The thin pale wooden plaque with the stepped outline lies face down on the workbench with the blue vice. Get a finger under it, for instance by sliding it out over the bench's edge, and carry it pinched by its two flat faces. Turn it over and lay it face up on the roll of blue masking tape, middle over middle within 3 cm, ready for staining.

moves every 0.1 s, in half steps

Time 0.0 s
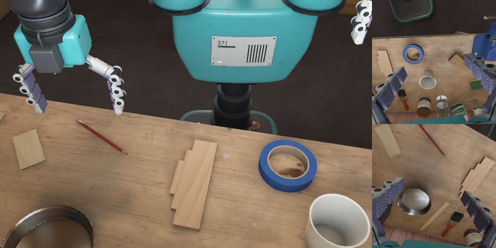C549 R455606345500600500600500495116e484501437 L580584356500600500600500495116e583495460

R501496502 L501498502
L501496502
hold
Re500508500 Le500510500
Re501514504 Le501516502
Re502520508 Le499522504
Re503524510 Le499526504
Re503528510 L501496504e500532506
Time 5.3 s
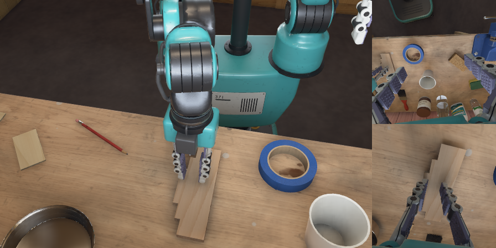C549 R500645339499600500597501477028e495551441 L580584356500600500600500495116e583547459

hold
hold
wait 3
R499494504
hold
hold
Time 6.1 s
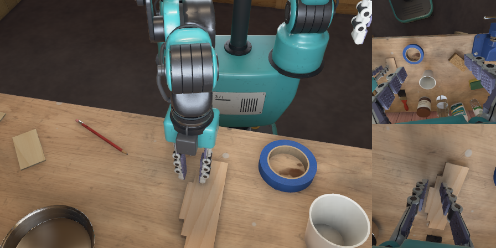C549 R500645339500600500597500477028e495551441 L580584356500600500600500495116e583547459

hold
hold
R505496484
R512496467
R518496452
R519498450
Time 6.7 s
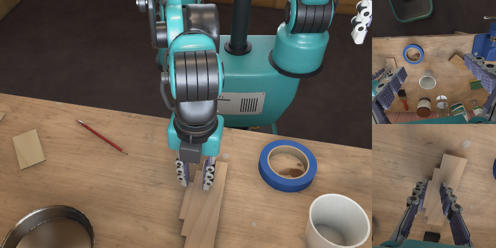C549 R502645334500600501597501477028e496553437 L580584356500600500600500495116e583547459

R519496450
R518496452
R514496466
hold
hold
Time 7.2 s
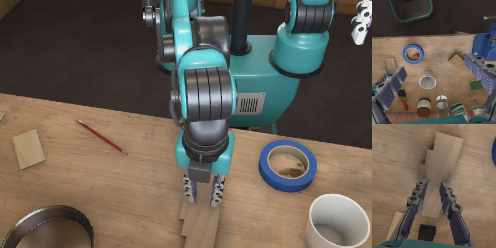C549 R505645326499600501597501477028e497556429 L580584356500600500600500495116e583547459

R500496500
hold
hold
R499500503
R499504503
R499508503
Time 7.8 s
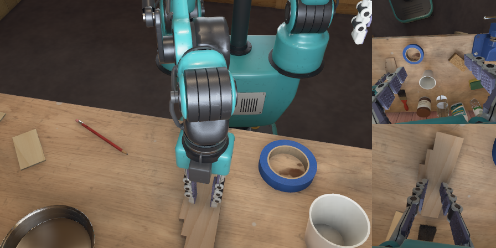C549 R505645326500600500597500477028e497556429 L580584356500600500600500495116e583547459

R501510502
R501510502
R501510502
R501496502
R499496503
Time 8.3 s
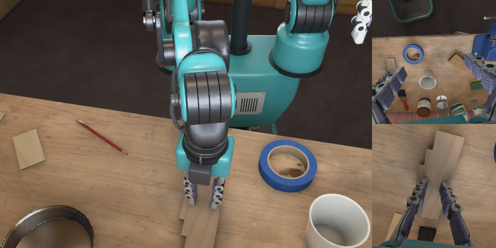C549 R505647326500600500597500477028e497556429 L580584356500600500600500495116e583547459

hold
hold
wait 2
R502500514
R507500529
R514502554
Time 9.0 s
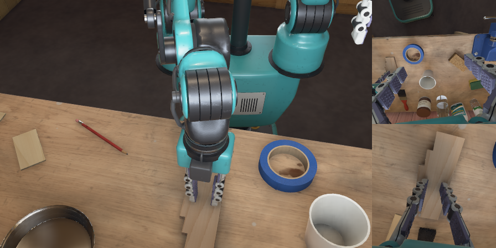C549 R506647329500600500597500477028e497555430 L580584356500600500600500495116e583547459

R517502572
R520502586
R520502592
R522502594
R520502594
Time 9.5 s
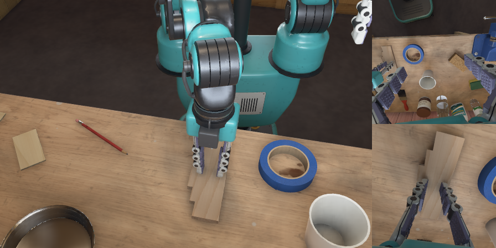C549 R509647345500600500597500477028e497550443 L580584356500600500600500495116e583547459

R522502594
R522502594
R518502582
R514502569
R510502543
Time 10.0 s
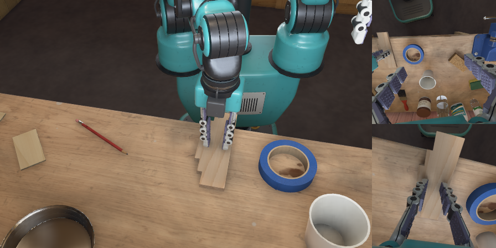C549 R513647361500600500597500477028e495548458 L580584356500600500600500495116e583547459

R504502524
hold
hold
hold
R499490509495500491500
R498480513489502480503
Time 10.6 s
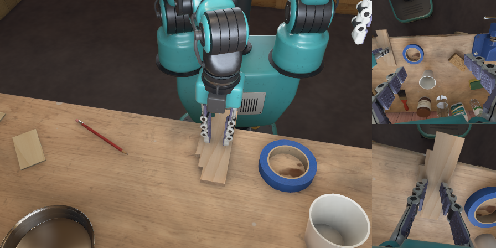C549 R514647363501600500597499477028e495547461 L580584356500600500600500495116e583547459

R494474525486504469500
R487474538481504462506
R483480550480504458500
R479486557480506458503
R477492564480506458500
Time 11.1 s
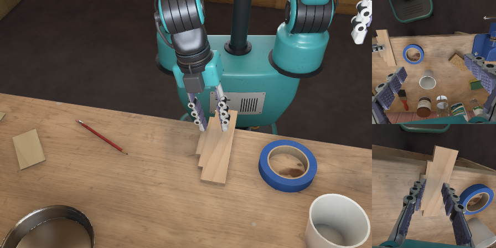C549 R511643370526596488593472476037e494548478 L580584356500600500600500495116e583547459

R476496567480506458500
R476500569479506456500
R477502566481506456505
R480504561482506458500
R484506556482504458500
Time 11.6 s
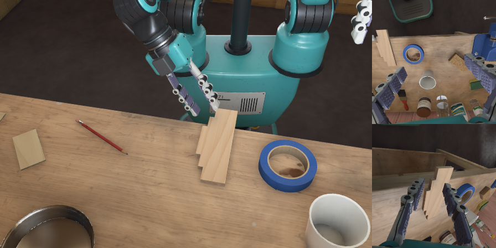C549 R506643383552581474579442478042e502551492 L580584356500600500600500495116e583547459

R491508545480504458500
R496512533480504458500
R506518517480506458500
R516522503483506459500
R525524494484504465500
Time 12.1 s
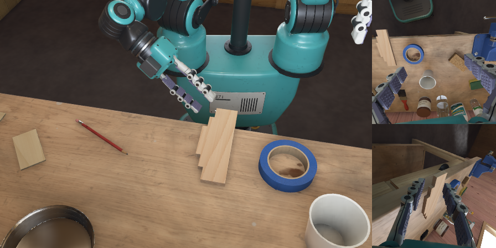C549 R506646389572557461557419486042e503549482 L580584356500600500600500495116e583547459

R530524488489502472500
R522516491493500484500
R513508496
R506500500499500498500
R503498503
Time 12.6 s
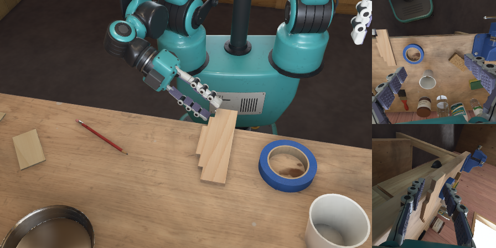C549 R510650387578546457546412490042e493547466 L580584356500600500600500495116e583547459

hold
hold
R510502497499500496500
R520508491498500492500
R527512487497500490500
